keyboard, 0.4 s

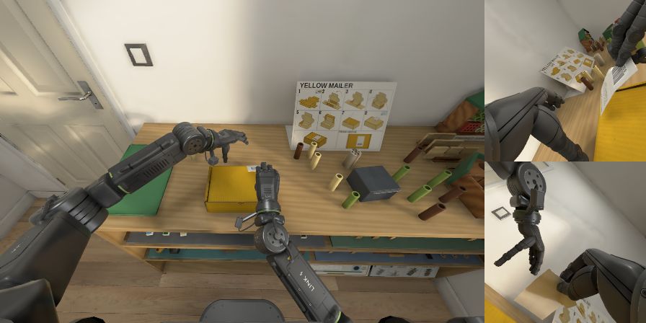R 54 440 350, -1 43 90, -1 -90 43, 0, tips 12 35 104, 17 43 106, 4 44 105, -10 40 102, -23 40 92. L -23 463 453, 24 95 21, -72 32 -62, 81, tips 12 11 103, 18 -89 104, 3 -90 105, -10 -90 102, -24 -88 86. Base. Head 0 49. Camera 624, 0 75 66, 100 0 0

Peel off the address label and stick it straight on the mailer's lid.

R> a23 f1 w2 L> a1
